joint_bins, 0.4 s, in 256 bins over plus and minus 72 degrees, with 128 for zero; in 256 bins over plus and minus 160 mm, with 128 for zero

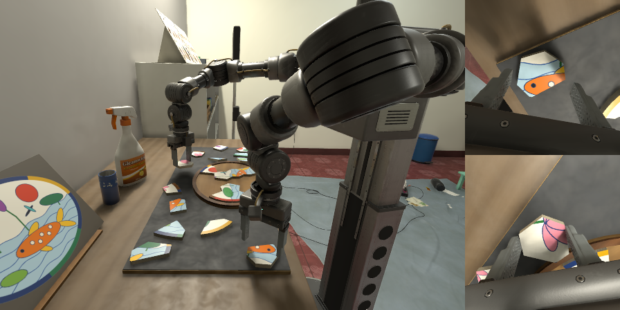R joints 86 34 -106 79 -71 0 6, 576 -316 68, 0 0 -100, -77 -63 0, 64. L joints 91 32 -121 120 -63 -14 37, 408 229 56, 0 0 -100, 67 -75 0, 84. Torso joints 868. Camera 596 669 449, -23 -91 -34, -97 23 2

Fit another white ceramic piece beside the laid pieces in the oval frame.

133 126 120 148 133 125 89 130 128 128 128 128 128 128 128 194 128
